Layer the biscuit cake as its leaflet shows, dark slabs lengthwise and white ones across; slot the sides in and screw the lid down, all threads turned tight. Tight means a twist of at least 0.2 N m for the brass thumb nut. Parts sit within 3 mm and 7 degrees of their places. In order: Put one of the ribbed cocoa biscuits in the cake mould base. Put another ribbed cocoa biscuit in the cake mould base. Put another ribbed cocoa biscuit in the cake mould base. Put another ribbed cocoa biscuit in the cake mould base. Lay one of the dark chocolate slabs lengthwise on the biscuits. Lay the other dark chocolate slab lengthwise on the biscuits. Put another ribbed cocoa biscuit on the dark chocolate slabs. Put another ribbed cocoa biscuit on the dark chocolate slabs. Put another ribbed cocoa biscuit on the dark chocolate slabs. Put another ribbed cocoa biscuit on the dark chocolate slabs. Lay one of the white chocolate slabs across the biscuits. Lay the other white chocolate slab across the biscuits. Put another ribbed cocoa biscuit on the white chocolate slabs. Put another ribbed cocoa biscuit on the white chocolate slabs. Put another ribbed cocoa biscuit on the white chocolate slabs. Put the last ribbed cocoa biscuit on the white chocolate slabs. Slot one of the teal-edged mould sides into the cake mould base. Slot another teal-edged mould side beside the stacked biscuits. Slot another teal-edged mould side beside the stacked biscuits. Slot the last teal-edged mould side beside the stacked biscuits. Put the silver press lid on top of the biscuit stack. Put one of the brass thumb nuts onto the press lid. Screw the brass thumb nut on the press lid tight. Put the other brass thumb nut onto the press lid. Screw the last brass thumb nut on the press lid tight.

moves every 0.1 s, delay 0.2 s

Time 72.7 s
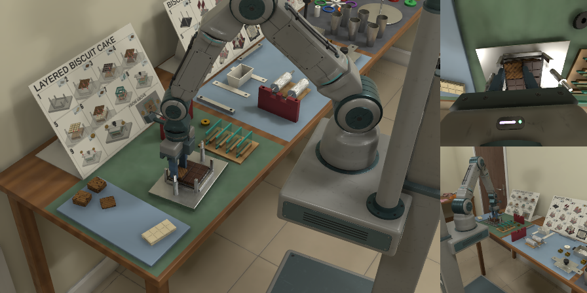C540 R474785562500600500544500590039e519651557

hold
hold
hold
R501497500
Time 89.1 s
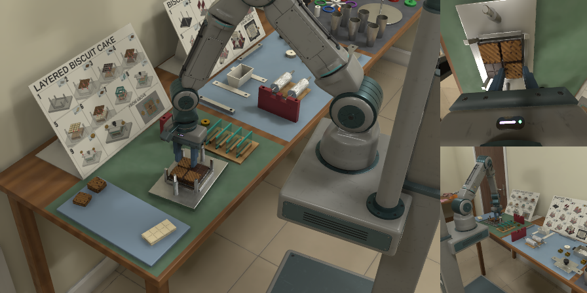C540 R479785571500600500410500544039e523650575

R500501500500500500506
hold
hold
R501498500
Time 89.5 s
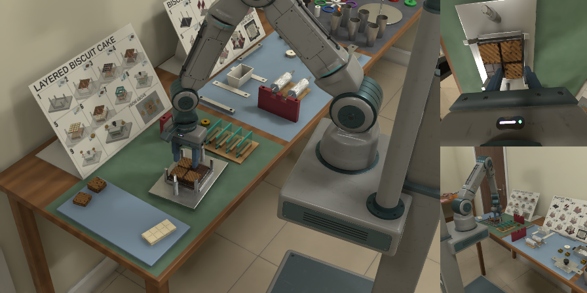C540 R479785571500600500410500544048e523650575

R500495500
R500488500
R499478499
R491471497500501500500
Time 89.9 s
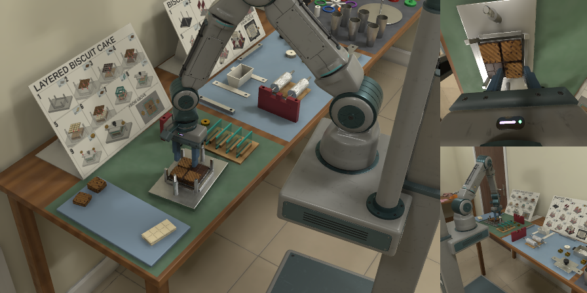C540 R479784571500600500410500544045e524650575

R476469493500503500500
R460474487500504500505
R449479484500504500500
R445486482500504499500
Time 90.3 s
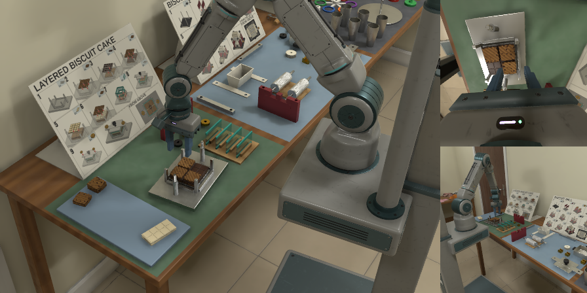C540 R472772569499600500412500547045e529646574

R443492482500504500500
R442500482500503500500
R442506483500502500500
R444513485500502500500
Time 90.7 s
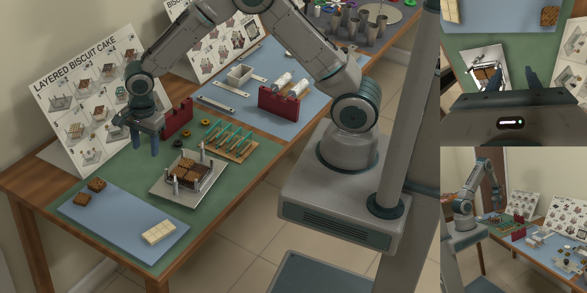C540 R449767562500600500414500552050e520652570

R447519487500502501500
R454523489
R464524492500501501500
R475522496500501501500
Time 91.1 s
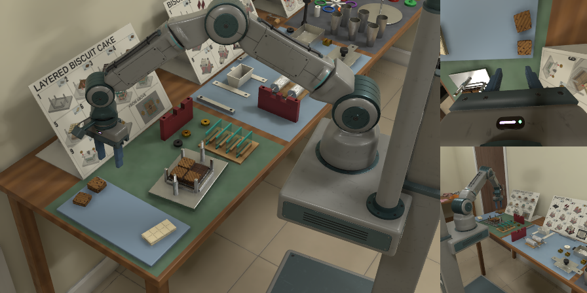C540 R427773556501600500416501554050e505670566

R486517499
R494512500
R499506500
R500504500
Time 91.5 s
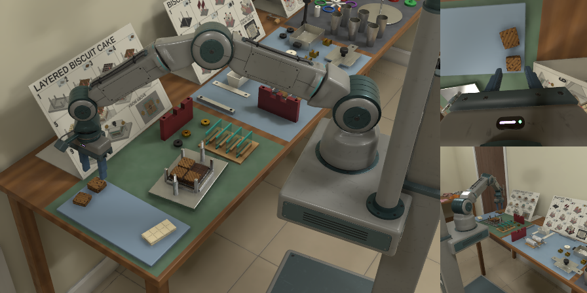C540 R417781555500600500416500555050e497685563

hold
hold
R500500500
hold
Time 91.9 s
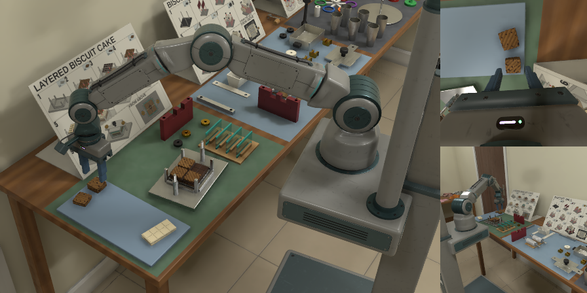C540 R417783555500600500416500555050e497686563

hold
R501505500500501500500
R501509500500503500500
R501513500500503500500
R501513500500502500500
R501510500500501500500
R500506500500501500500
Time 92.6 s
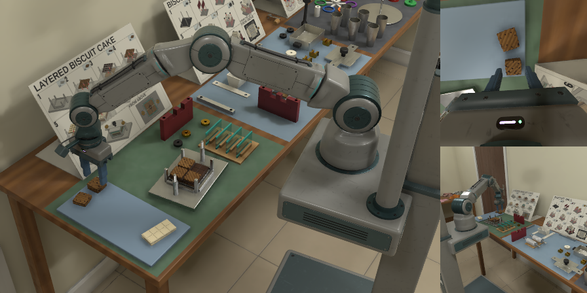C540 R418785555500600500418500557050e496688563

R500503500
hold
hold
R500499500500500500484
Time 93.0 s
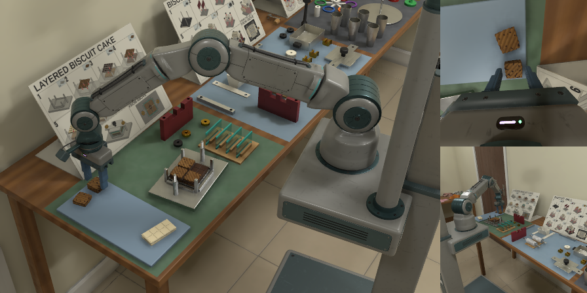C540 R418789555500600500419500558050e495689562

hold
hold
hold
hold
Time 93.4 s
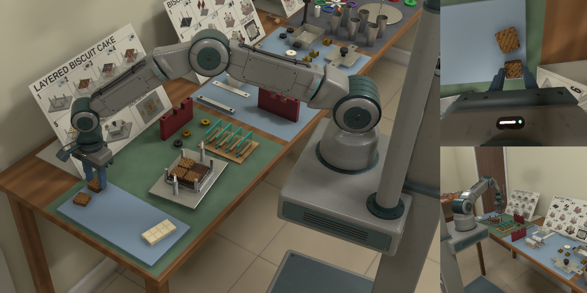C540 R418789554500600500419500558039e495689562

hold
R500497500
R501492501
R504483501500502500500
R509476503500505500500
R520471506500511500500
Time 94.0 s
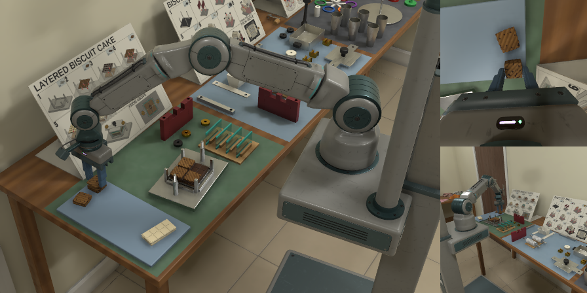C540 R418787555500600500419500558039e496688562

R533470509500517500500
R544470511500523500500
R550472512500527499500
R555478513499530499500
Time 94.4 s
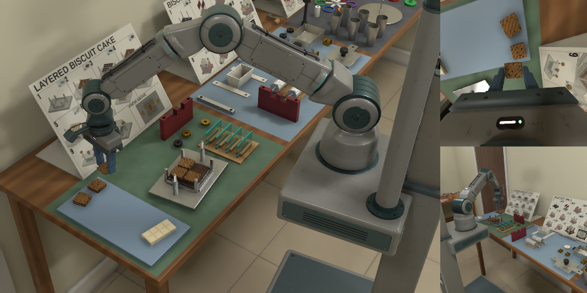C540 R428775557499600500431499572039e502674564

R557484514499532499500
R559490514500533499500
R559495513500534499500
R558502511500533499500
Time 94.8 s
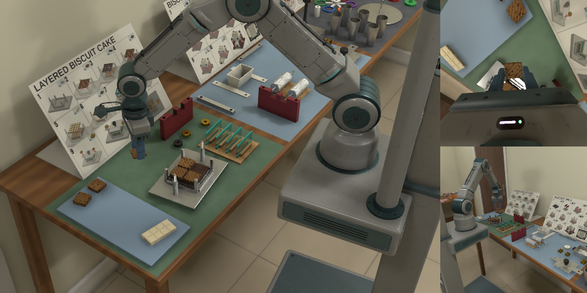C540 R450767562499600500468500595039e517654564

R557506512500532499500
R552510511500530499500
R546513509500527499500
R537515507500521499500
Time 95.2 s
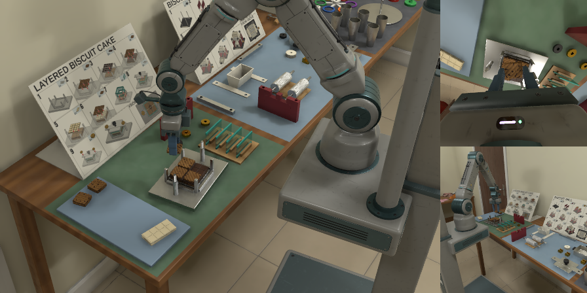C540 R474768567499600500515500599039e530642561

R528515506500515500500
R517513504500509500500
R509512502500505500500
R503508501
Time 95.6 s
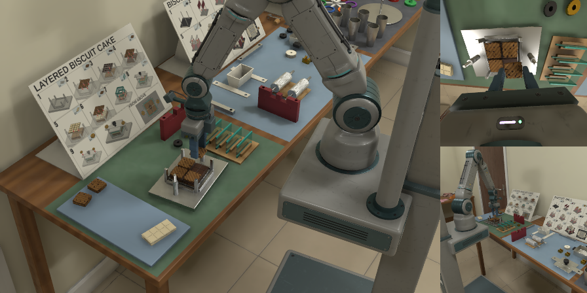C540 R489774570500600500542500591039e533639560

R501505500
R500502500
R500502500
hold
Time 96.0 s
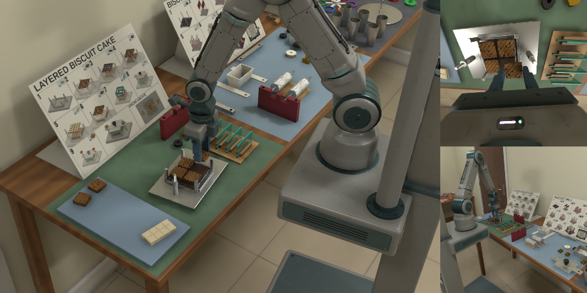C540 R490777570500600500544500590039e532641561

hold
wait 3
R500506500
R499513500
R499517499
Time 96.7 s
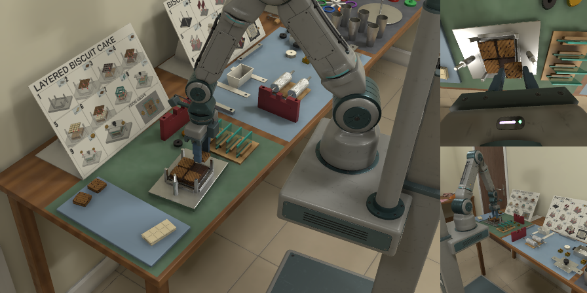C540 R490777570500600500544500590039e531641561

R499516499
R500512500
R500508500
hold
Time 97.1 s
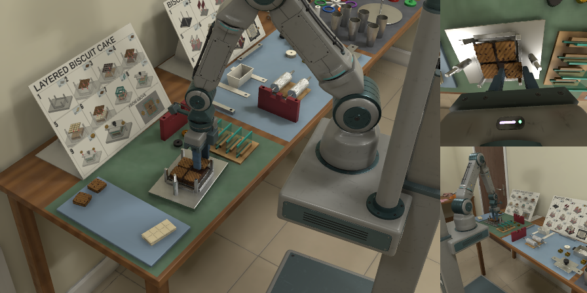C540 R490784570500600500544500590039e526645562

R500501500
hold
hold
R500501500500500500510
R500501500500500500506
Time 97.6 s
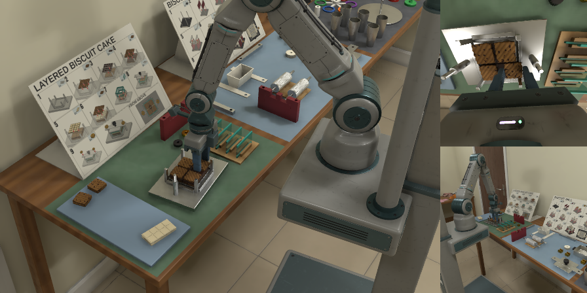C540 R490785570500600500544500590039e525646562

hold
hold
R500499500499500500500
R500499500498500501500
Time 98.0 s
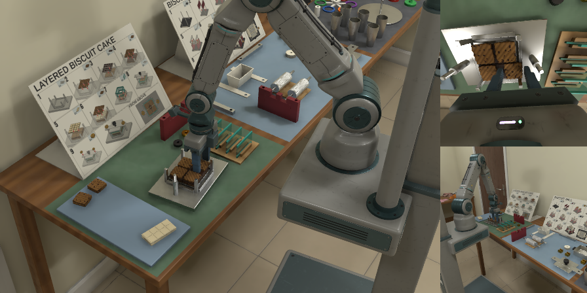C540 R490785570500600500544500590045e525646562

R500498501496500502500
R501498501493500503500
R501498501492501503500
R500498501494500503500
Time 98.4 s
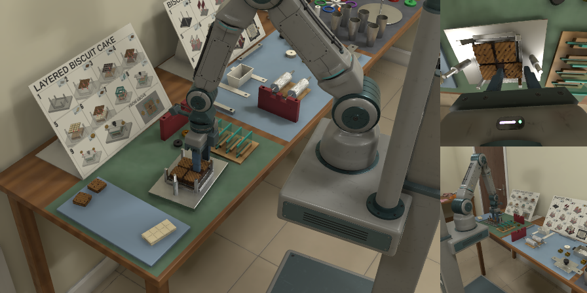C540 R490785570498600497544503590045e526646565

R499498499496500502500
R500499499497500502500
R500500499
R499500497
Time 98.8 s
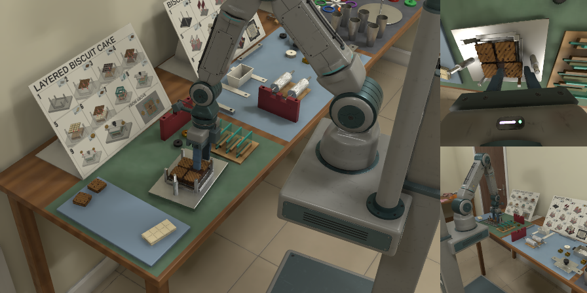C540 R490784570494599488544513589045e529646574

R497500494
R496500493
R497500494
R497500495
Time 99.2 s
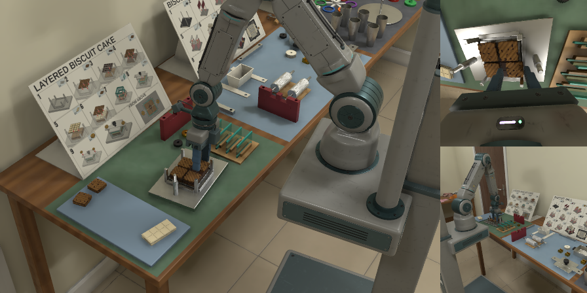C540 R489784568493599487544514589045e529646575

R498500496
hold
hold
hold
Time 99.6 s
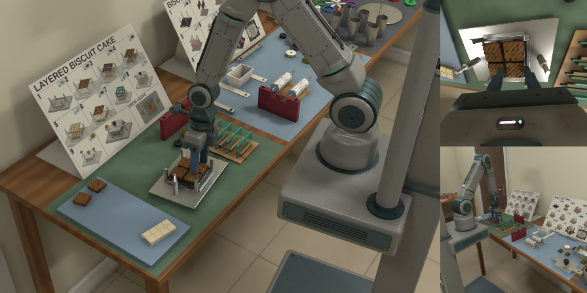C540 R488784566493599487544514589045e528646574

R501498501
R501497501
R501494501
R500491500
R499482498500499500500
R497475493500496500500
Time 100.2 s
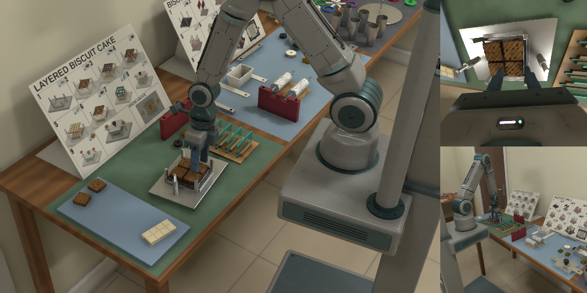C540 R488783566493599487544514589045e529645573

R492471480501489499500
R487473466502482499505
R483477454503475499500
R482482449504470499500
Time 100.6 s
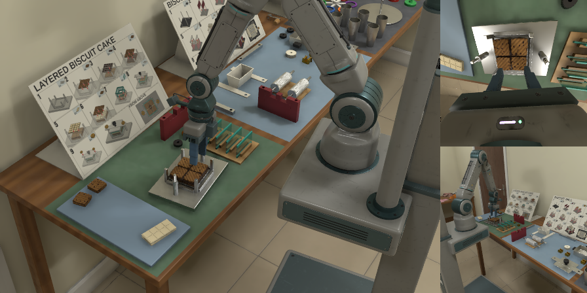C540 R487774563495599487538514592045e535640569

R481488447504467500500
R481496447504467500500
R481507448504467501500
R479516451504467501500
